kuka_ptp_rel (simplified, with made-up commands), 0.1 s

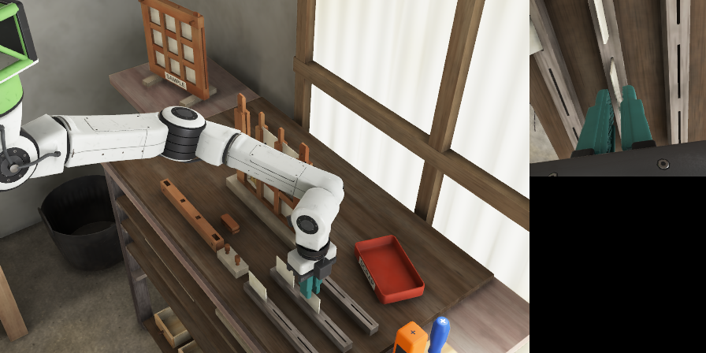R joints 15 71 94 69 -73 -80 28, 653 -449 931, 0 0 -100, 92 -40 0, 13. Torso joints 547. Base. Camera -144 -819 1980, 66 40 -64, 51 -86 0

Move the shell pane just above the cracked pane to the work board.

GRIP(16.3)
